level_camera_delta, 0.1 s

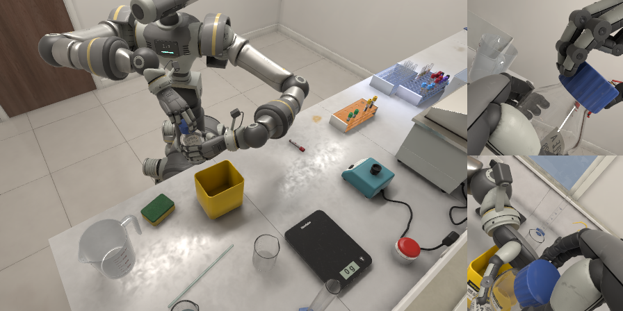R -128 574 650, 19 98 -7, 62 -18 -77, 47, tips 12 9 104, 21 69 106, 5 69 106, -8 34 48, -18 34 43. L -121 640 651, -78 28 56, 57 -5 82, 57, tips 12 -5 104, 18 -75 105, 3 -75 105, -10 -77 102, -24 -81 90. Camera 857, 1 74 68, 100 -2 0

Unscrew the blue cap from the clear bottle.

R501500501507537497518t501492500i499511500m500514499r500499505l500499504 L500499500498487501485t503454487i499528496m500514497r501507500l499502501
